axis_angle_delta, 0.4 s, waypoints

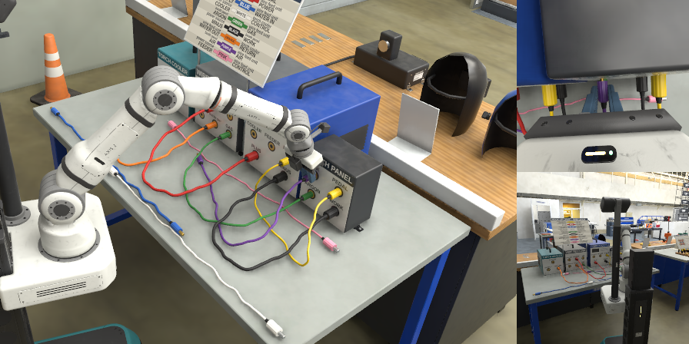R 751 -58 141, 36 14 -92, 35 -94 -1, 18. Base. Camera 35 -1289 1162, 33 74 -59, 93 -36 7

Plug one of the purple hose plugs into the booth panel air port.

position: 1.5 0.5 0.1; rotation: -0.45 -0.74 -0.51 1.3; gripper: 0.0
